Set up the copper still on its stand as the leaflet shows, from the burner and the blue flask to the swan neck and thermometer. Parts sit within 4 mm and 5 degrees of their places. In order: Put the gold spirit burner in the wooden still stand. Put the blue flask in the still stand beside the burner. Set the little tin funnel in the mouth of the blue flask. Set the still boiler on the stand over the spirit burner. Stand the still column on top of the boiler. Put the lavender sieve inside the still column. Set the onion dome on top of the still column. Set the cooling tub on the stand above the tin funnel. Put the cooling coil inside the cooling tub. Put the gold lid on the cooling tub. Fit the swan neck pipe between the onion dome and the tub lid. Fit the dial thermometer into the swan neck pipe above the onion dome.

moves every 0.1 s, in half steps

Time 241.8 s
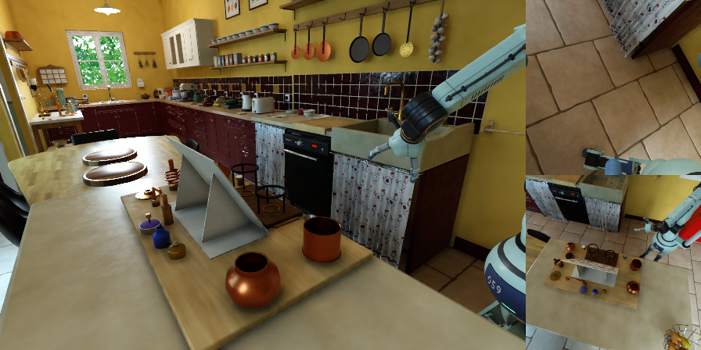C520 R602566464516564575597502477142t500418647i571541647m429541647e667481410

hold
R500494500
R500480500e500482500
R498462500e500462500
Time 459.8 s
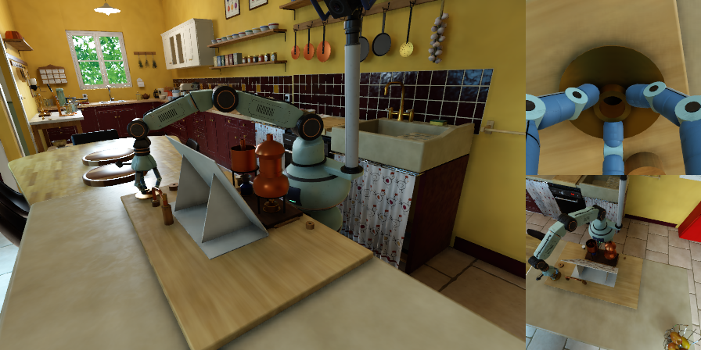C520 R375606514495600499525502597026t500478646i518510646m481511646e459521536

R500472500i492495497
R500468500
R500470500t500507497i490494495m509495496
R500474500t500508497i489493495m510494496
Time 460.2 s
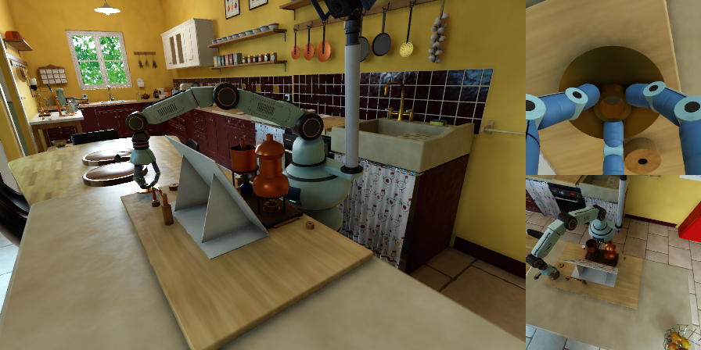C520 R375600514495600499525503597026t500478646i518510646m482511646e460518537

R500484500t500509497i487493494m511494495
Ri488493494
hold
Rt500509496
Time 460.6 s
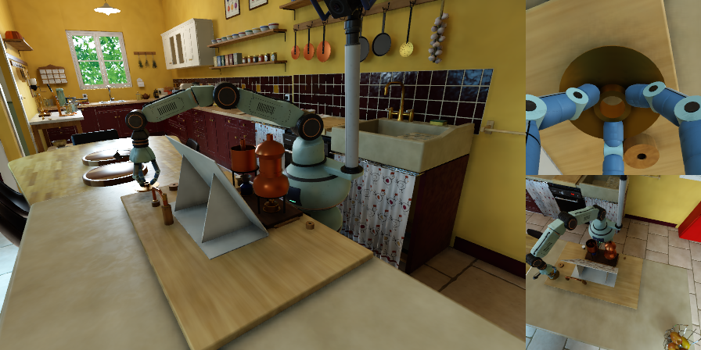C520 R375599514495600499525502597026t500478646i517510646m482511646e460518537

R504498501
R513486505500498500500
R527470509500496500500
R542454513500494500500
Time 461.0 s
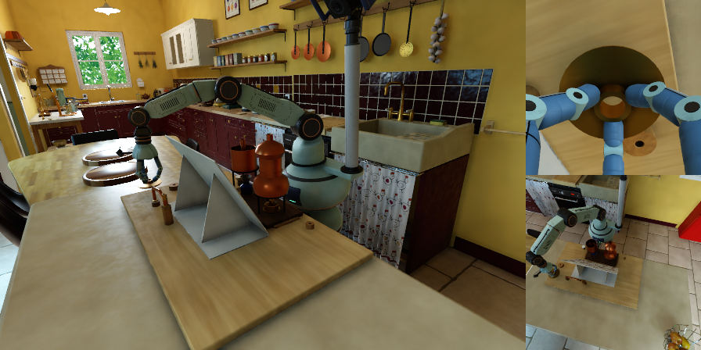C520 R379595515495600499523502597026t500479646i517510646m482511646e463512537

R556444516500492500500
R567438519500490500500
R575434523500490500500
R577432522500490498500
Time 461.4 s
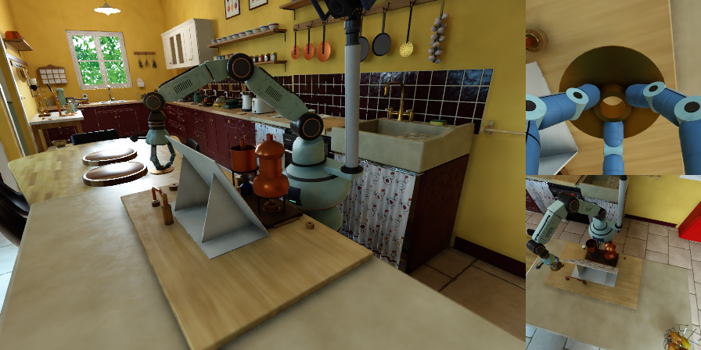C520 R393581519494600498516503599026t500479646i517510646m482511646e475493540

R580430520500490498500
R581430514500488498500
R580432510500488498500
R580432502500490498500
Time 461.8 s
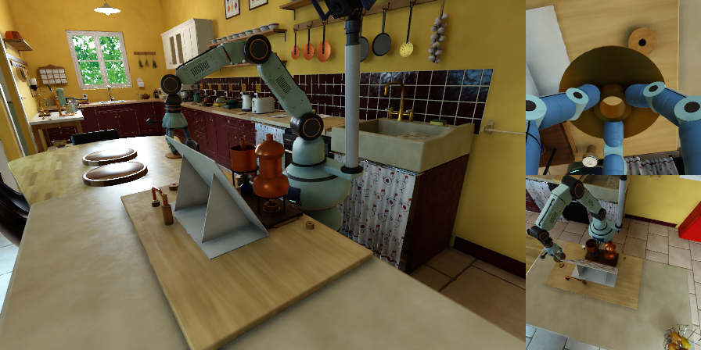C520 R411567522495600497507503600026t500479646i517510646m482511646e492478544

R582432496500490498500
R582434488500488498500
R582438479500488498500
R583442472500488500500
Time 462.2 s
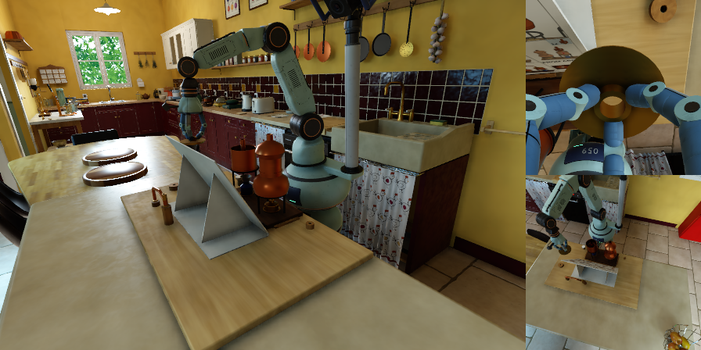C520 R428553519495600497499503600026t500479646i517510646m482511646e510468547

R585448466500490498500
R587454464500490498500
R589462465499488498500
R595470466499488498500
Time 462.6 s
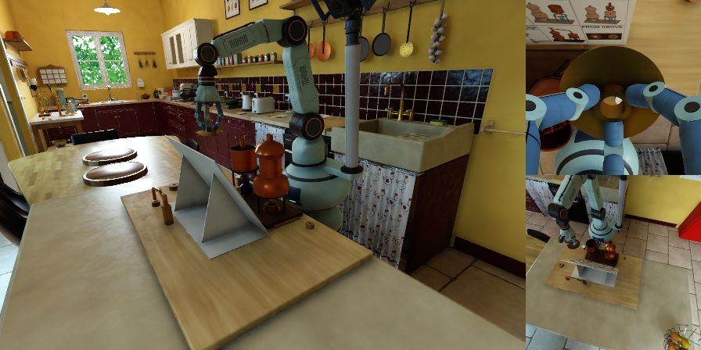C520 R448544511495600496491503600026t500479646i517510646m482511646e526463550

R597478467500490498500
R595488468500490500500
R590496469498490500500
R579502473499490498500
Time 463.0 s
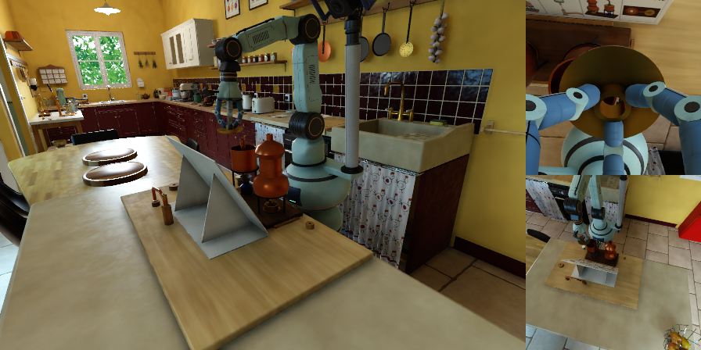C520 R468542505495600496483503599026t500479646i517510646m482511646e539461557

R566508475500492498500
R546516483500496498500
R528520488499496498500
R512512495
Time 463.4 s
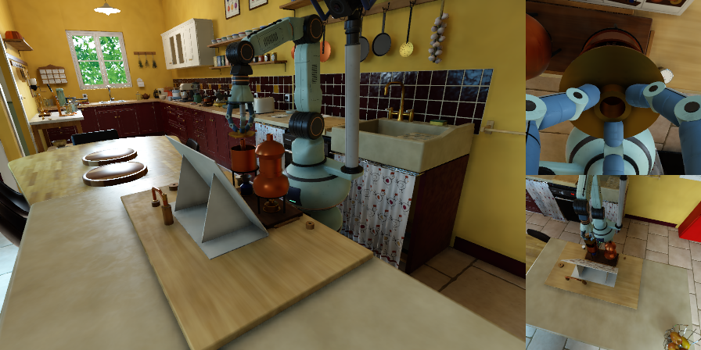C520 R477545501496600496479503598026t500479646i517510646m482511646e543461561

hold
R500500500
hold
hold
R500506500
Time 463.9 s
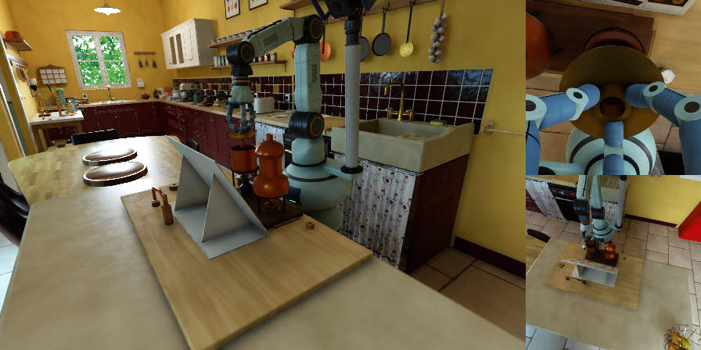C520 R477545501496600496479504598026t500479646i517510646m482511646e543461561

R500514502
R500516502502500500500
R500512500
R500510498
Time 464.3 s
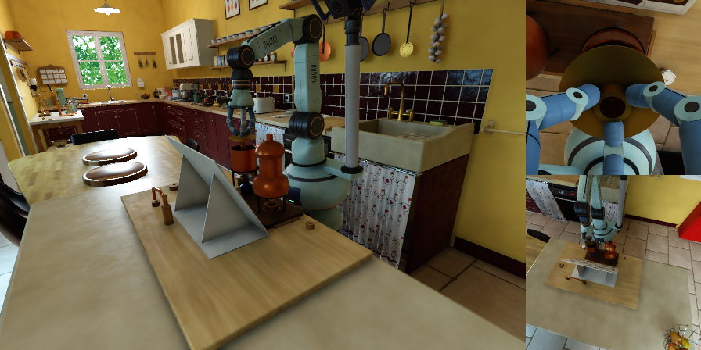C520 R477549502496600496479503598026t500479646i517510646m482511646e542461560

R500510500
hold
hold
hold
R500514500
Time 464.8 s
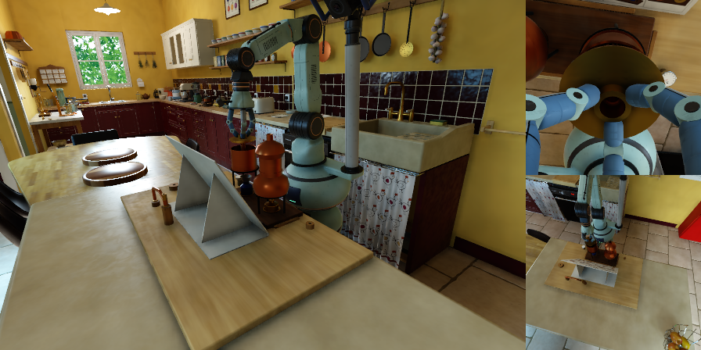C520 R477550502496600496479503598026t500479646i517510646m482511646e541461560

R500526500
R500530500
R500526500
R502522500
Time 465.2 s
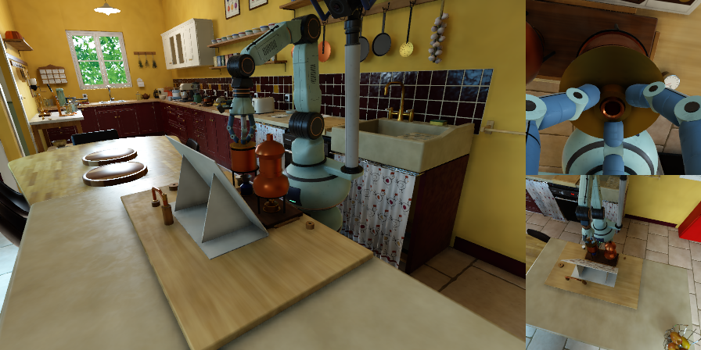C520 R477556502496600496479503598026t500479646i517510646m482511646e540461558

R502516500
R500508500
hold
hold
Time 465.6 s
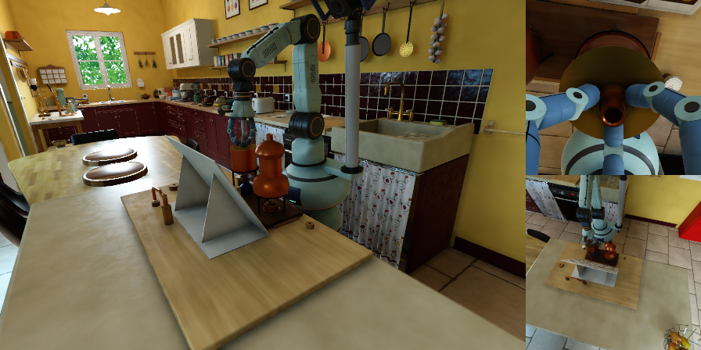C520 R477558501496600496479503598026t500479646i517510646m482511646e539461558

hold
R500504500t500505499i494496498m506497498
Rt500501500i499500500m501500500
Rt500498500i502501500m498501500
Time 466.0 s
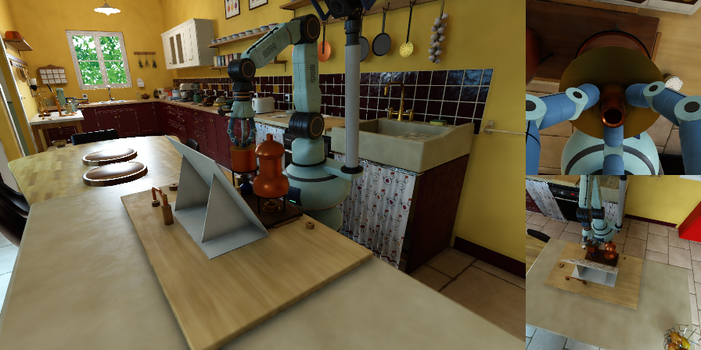C520 R477558502496600496479503598027t500478646i518510647m481511646e539461558

Rt500496500i503502500m496502500
Rt500493500i508504500m494504500
Rt500493500i507504500m494504500
Rt500496500i505503500m493504501
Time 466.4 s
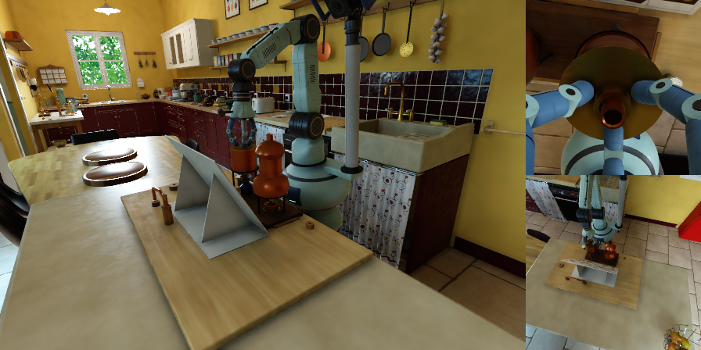C520 R477558502496600496479503598039t500471647i524514647m477514646e539461558

hold
Rm495502501
Rm496502501
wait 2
R500482500
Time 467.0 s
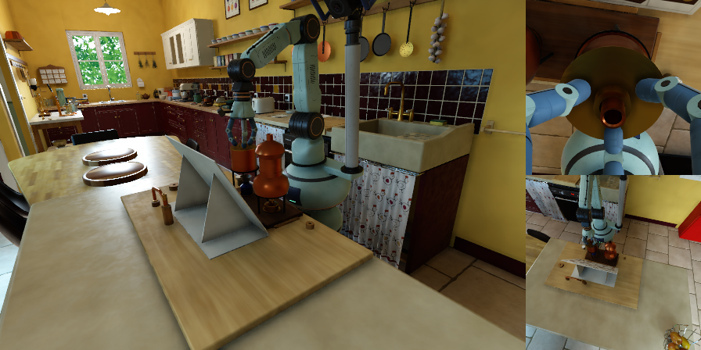C520 R477558501496600496479503598045t500470647i526515647m473516646e539461558

R500460500
R500442500m501499500
R500434500t500504500i496498500m504497500
R498422500m505497500
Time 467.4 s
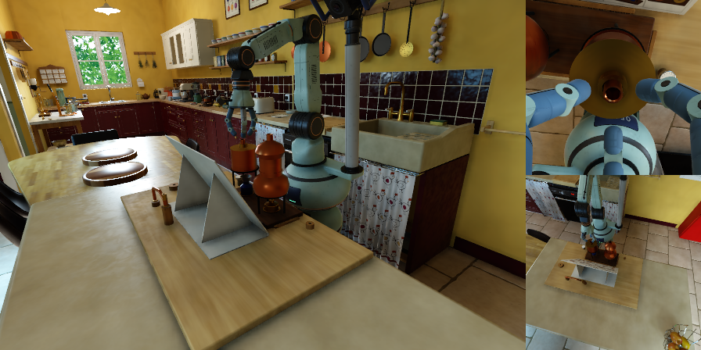C520 R477547502496600496479503598044t500471647i526515647m472516647e542461561

R494416499m505497500
R489408495500498500500t500502500i497498499m504498499
R481404493498492500500t500506498i492496497m507496497
R470408488498484500500t500501500i501500500m501500500
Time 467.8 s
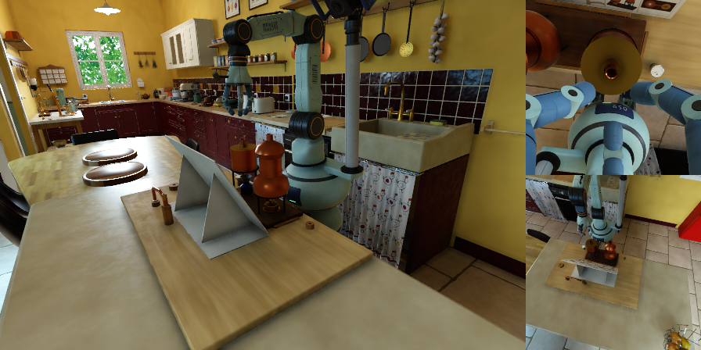C520 R475527501495600495477503597033t500475646i520512646m478512646e543461562

R455412482496478499500t500499501i502501501
R438426474497474497500t500497501
R423440470497474497500
R414464466496476499500
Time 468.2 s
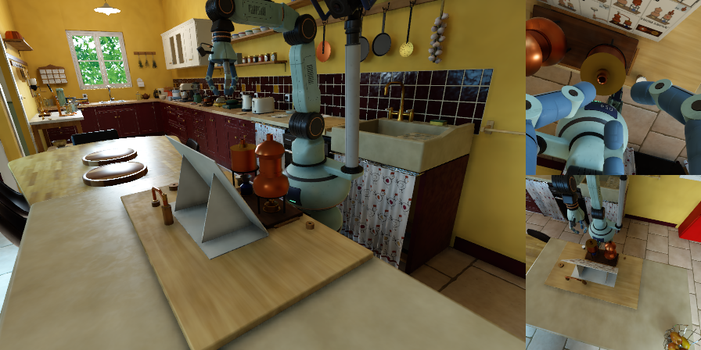C520 R463510496498600492460506591035t500474647i522513647m478513647e533462553

R406482464496474499500
R403500461496474499500
R404518457494474499500
R407536458494474499500
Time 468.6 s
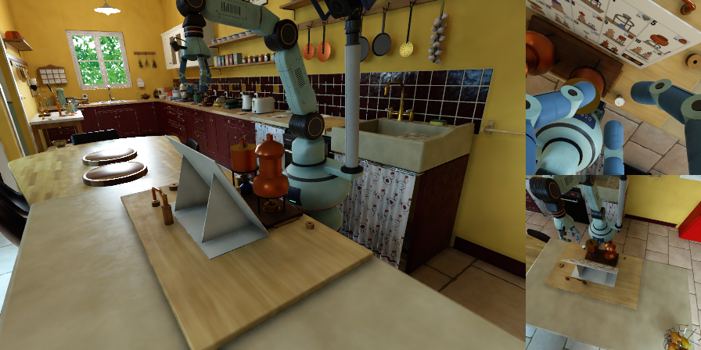C520 R443509488501599489444510582035t500474647i522513647m478513647e513468541

R417548461496476499500
R425560462496476499500
R431568464496474499500
R434572469496474499500
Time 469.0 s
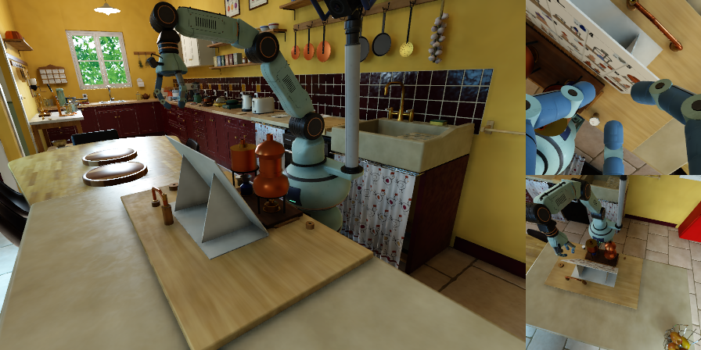C520 R426521480505599487429513569035t500474647i522513647m478513647e496479531

R433574473496476499500
R431574479497476497500
R432576485497474497500
R444582494497476497500
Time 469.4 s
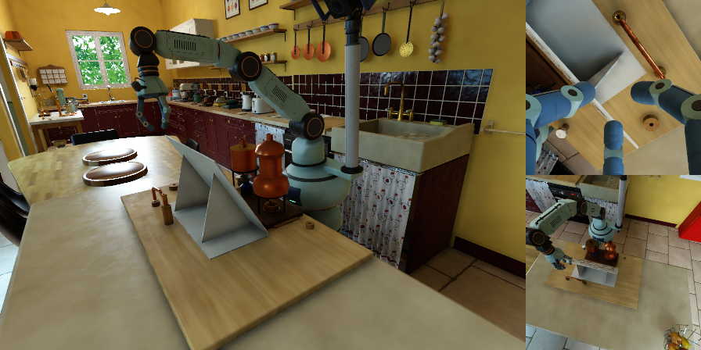C520 R412538475510599487418516554035t500474647i522513647m478513647e480495525

R459592500497476497500
R477598502496482499500
R487598503498488500500
R493596502
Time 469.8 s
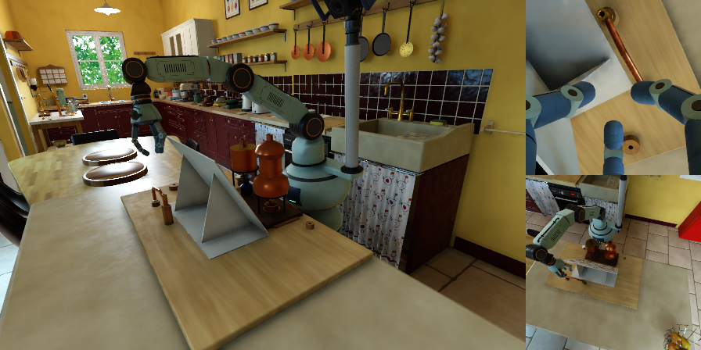C520 R406559475514598486411519542035t500474647i522513647m478513647e474503524

R494592500
R496582501
R498568501
R500552500
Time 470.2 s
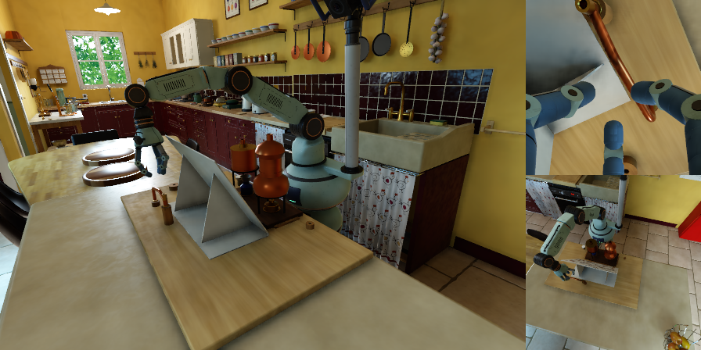C520 R405577475514598487411519542035t500474647i522513647m478513647e473505523

R500536500
R500518500
hold
R500500500
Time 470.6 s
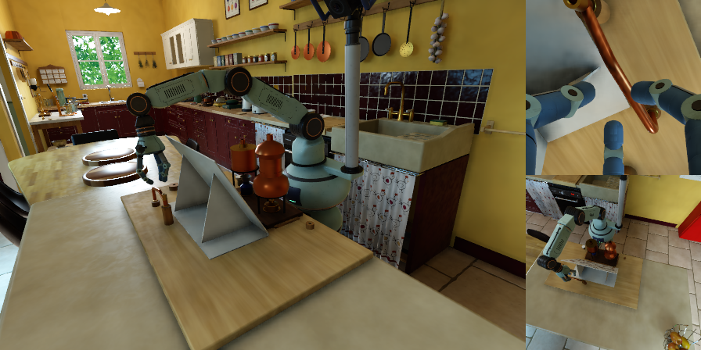C520 R405582475514598486411518542035t500474647i522513647m478513647e473505523

hold
R500502500
R500512500
R498524501
R498532501
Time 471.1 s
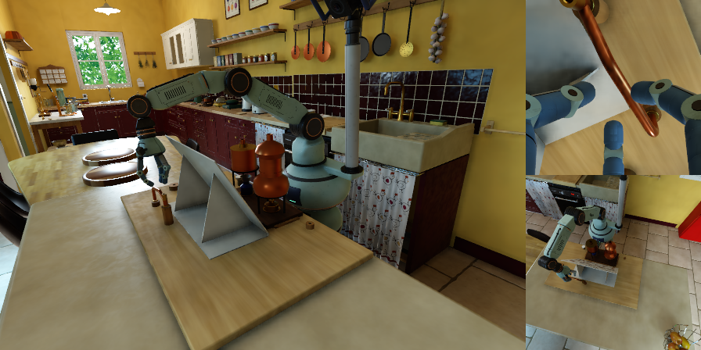C520 R405584475514598486411518542035t500474647i522513647m478513647e472506523

R500532500
R500528500
R500520500
R500512500
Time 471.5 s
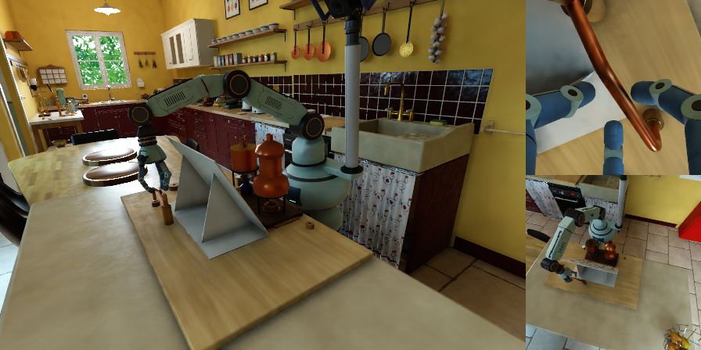C520 R404590476514598487411518542035t500474647i522513647m478513647e471508523

hold
hold
Rt500505500i495498500m504497500
hold
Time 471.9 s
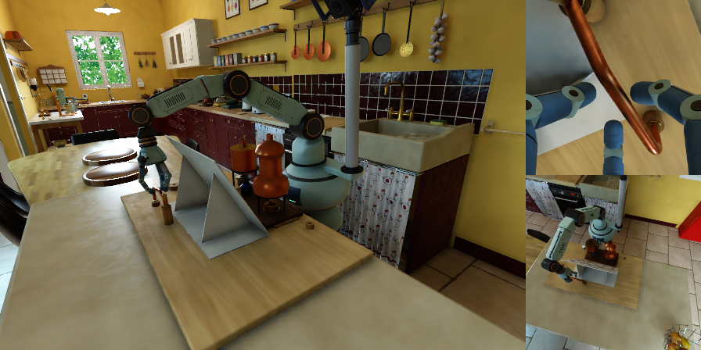C520 R404591475514598486411518542031t500476647i520512647m479512647e471508523

Rt500505500i495497500m504497500
Rt500505500i495497500m505498500
Rt500505500i495497500m505498500
Rt500505500i495497500m505498500
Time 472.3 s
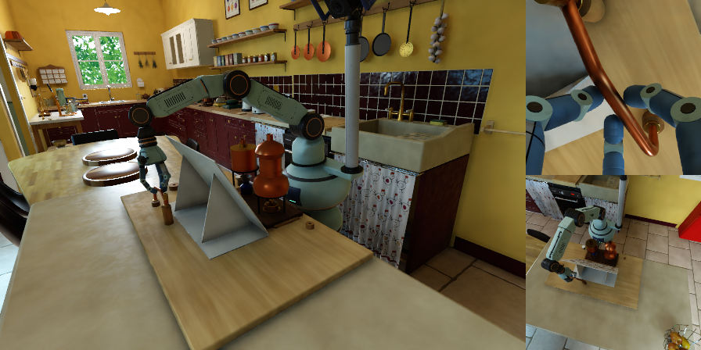C520 R404591475514598486411518542019t500483647i515509647m484509647e471508523

Rt500505500i495497500m505497500
Rt500505500i499499499m505497500
Rt500505500m505497500
Rt500506499m506497499
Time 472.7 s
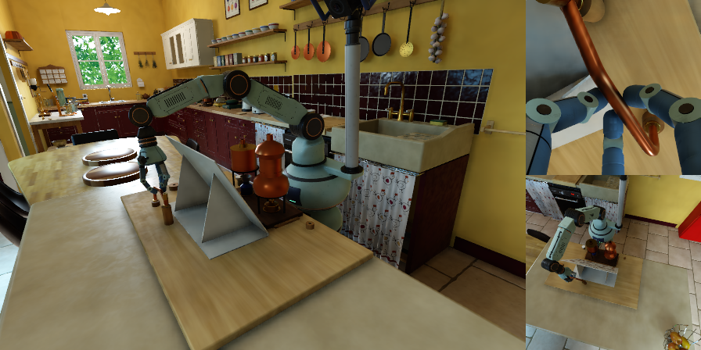C520 R405591475514598486411518542013t500487647i516509648m489506647e471508523

Rt500506499m506497499
Rt500506499m506497499
Rt500506500m506497500
Rt500504499m503498499
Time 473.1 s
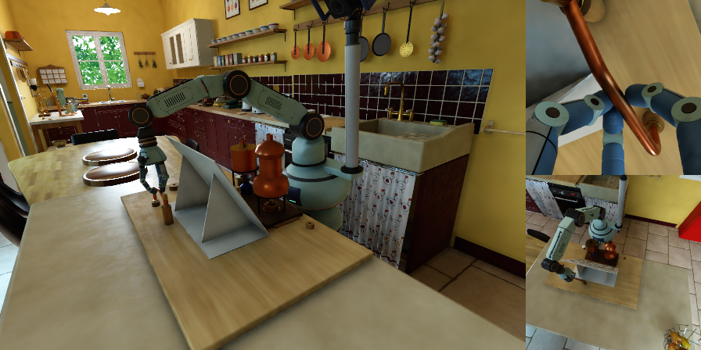C520 R404591475514598486411518542008t500492648i517510648m493504648e471508523

Rt500503498i493496497m505497497
Rt500506495i488493494m509495493
R500498500
R500488500t500507496i488493494m510495494
R500476500
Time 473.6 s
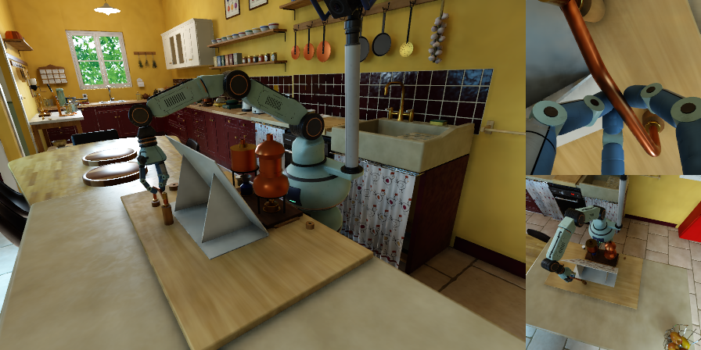C520 R404590475514598487411518542006t500492646i516509647m494503646e471508523

R500468500t500507497
R500464500
R500466500
R500472500
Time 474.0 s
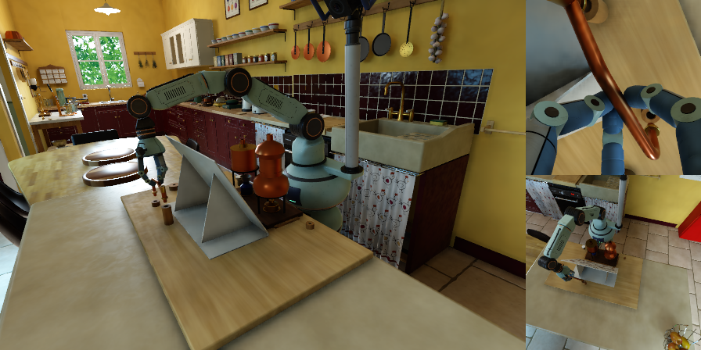C520 R404583475514598486411518542006t500492646i516510647m494503646e472506523

R500482500
hold
hold
hold
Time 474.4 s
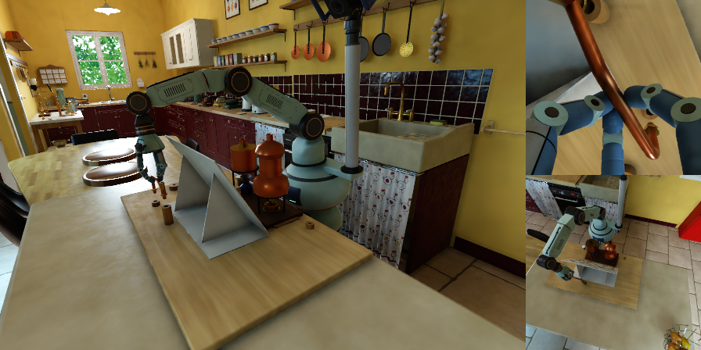C520 R404581475514598486411518542006t500492646i516510647m494503646e473505523

R500482500
R501460502
R501438502
R501422502
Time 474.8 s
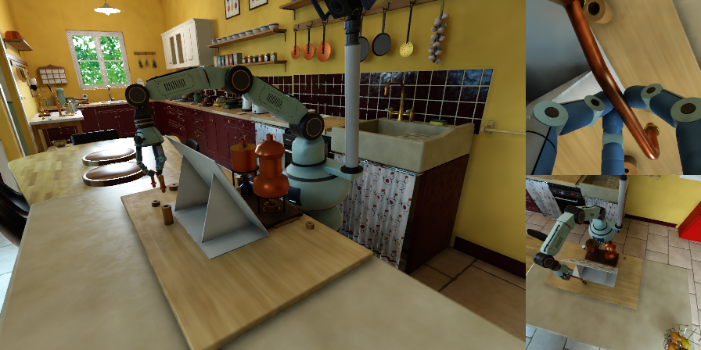C520 R405573476514598486411518542006t500492646i516510647m494503646e473504524

R505410505
R508402508
R511400513
R516398518
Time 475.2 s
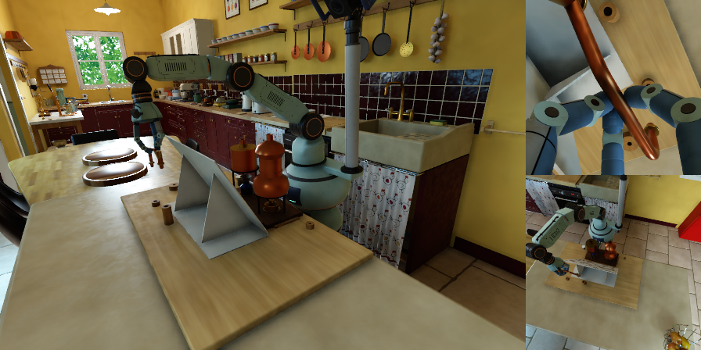C520 R406552477514598486411518542006t500492646i516510647m494503646e475501525

R522402528
R530410536498498500500
R541424550
R552440563
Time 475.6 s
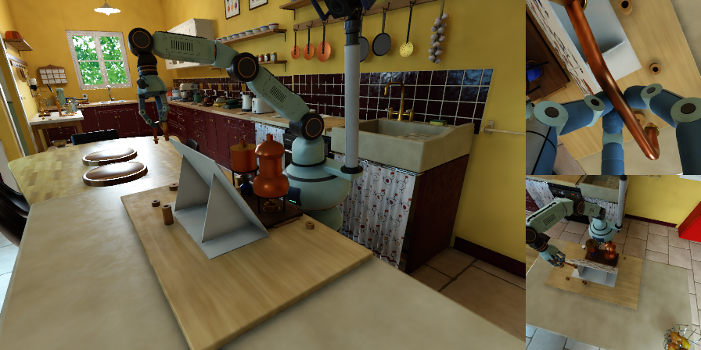C520 R412533485514598486411518541006t500492646i516510647m494503646e481491530

R559466570500498498500
R563488576
R573502572
R578504565
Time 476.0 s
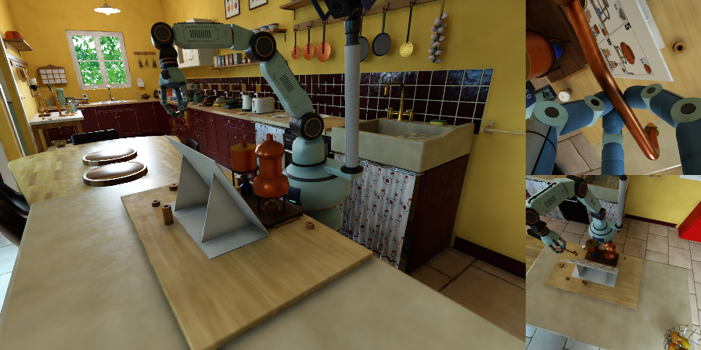C520 R426529501514598485410519540006t500492646i516510647m494503646e499474541

R588502551
R595500534500498498500
R600496513
R598494494
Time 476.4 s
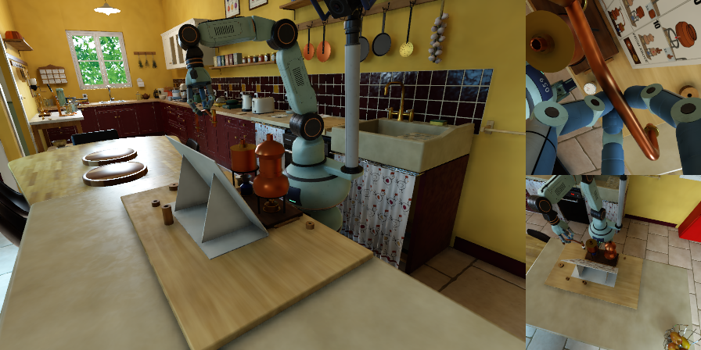C520 R447529509514598485410519539006t500493646i516510647m494503646e519465549

R595490475
R596488464
R593490458499498498500
R592492453
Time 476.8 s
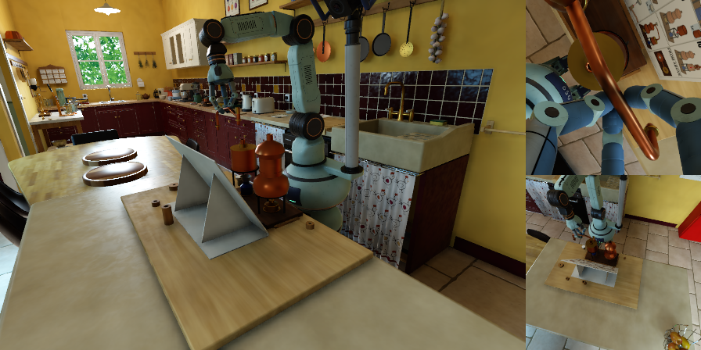C520 R467527502515598485410519539006t500493646i515510647m494503646e534461554

R585496451
R577500449
R566506451
R550510457
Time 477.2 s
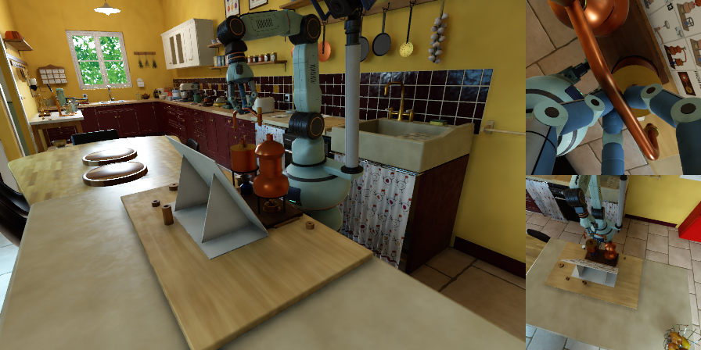C520 R484527491515598486410520538006t500493646i515510647m494503646e540461559

R537514466
R524514477
R511508488
hold
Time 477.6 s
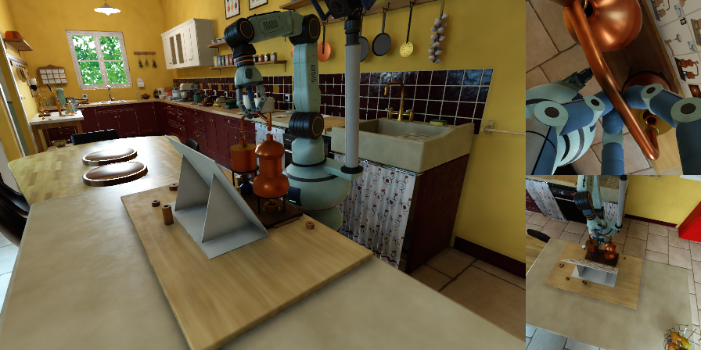C520 R490530486515598485410520538006t500493646i515510647m494503646e540461559

hold
hold
R500506500498498500500
R498512501
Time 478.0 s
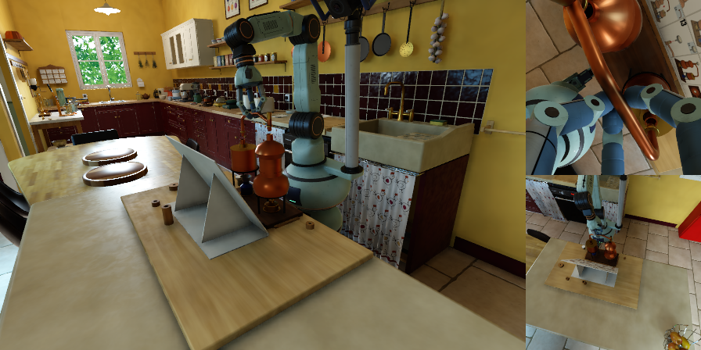C520 R490531486516598485410521538006t500493646i515510647m494503646e540461559

R498514501500498502500
R500514500
R502512500
R500512500
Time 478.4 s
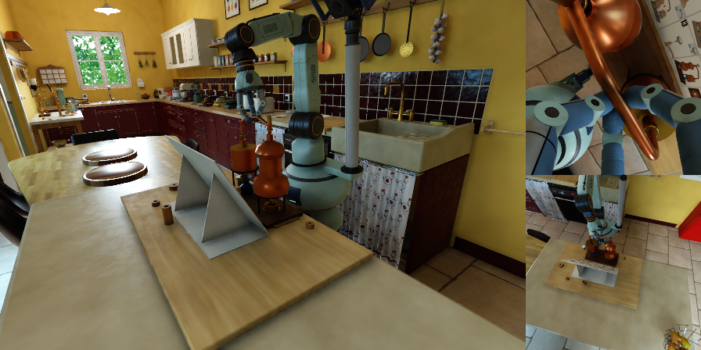C520 R490534486515598485409520537005t500493646i515510647m494503646e540461559

R500514500
R500514500
hold
Ri495496498
